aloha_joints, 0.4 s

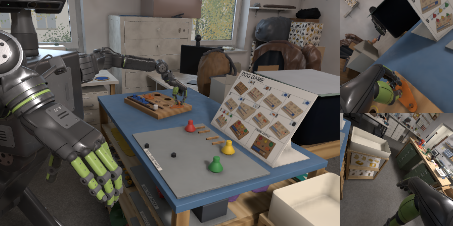R joints 56 72 -17 130 -101 103 -135, 375 -316 258, 0 0 -100, 100 0 0, 96, tips 15 -12 123, 21 106 124, 4 106 125, -13 107 122, -28 104 102. L joints 101 107 -108 79 84 -45 8, 312 725 53, 0 -1 -100, -84 -55 1, 6, tips 15 -36 124, 24 -57 125, 6 -57 125, -10 -42 56, -22 -41 51. Torso joints 415. Base. Camera 594 -638 526, -22 91 -36, 97 25 4
[1.763, 1.864, -1.893, 1.370, 1.464, -0.788, 0.138, 0.06, 0.015, -0.036, 0.124, 0.024, -0.057, 0.125, 0.006, -0.057, 0.125, -0.010, -0.042, 0.056, -0.022, -0.041, 0.051, 0.982, 1.260, -0.292, 2.277, -1.759, 1.804, -2.360, 1.00, 0.015, -0.012, 0.123, 0.021, 0.106, 0.124, 0.004, 0.106, 0.125, -0.013, 0.107, 0.122, -0.028, 0.104, 0.102, 0.415, 0.000, 0.000, 0.000]

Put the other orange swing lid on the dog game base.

[1.759, 1.922, -1.874, 1.368, 1.502, -0.795, 0.056, 0.00, 0.015, -0.042, 0.123, 0.023, -0.054, 0.124, 0.006, -0.054, 0.124, -0.010, -0.042, 0.059, -0.022, -0.041, 0.053, 0.981, 1.261, -0.292, 2.277, -1.759, 1.803, -2.360, 1.00, 0.015, -0.012, 0.123, 0.021, 0.106, 0.124, 0.004, 0.106, 0.125, -0.013, 0.107, 0.122, -0.028, 0.104, 0.102, 0.415, 0.000, 0.000, 0.000]
